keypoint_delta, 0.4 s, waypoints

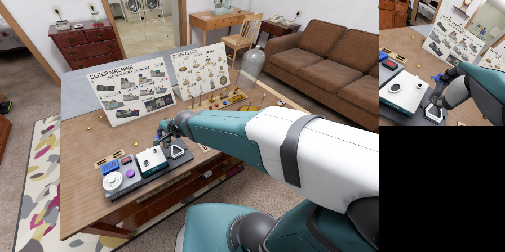R -102 501 346, -17 98 -8, -41 0 91, 30, tips 15 23 124, 24 68 125, 6 69 125. Base. Head 7 50. Camera 653, 0 76 65, 100 0 0

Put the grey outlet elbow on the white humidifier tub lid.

R500500500494500513506500486t501510498i498494499m500497499 B516500513 E501500
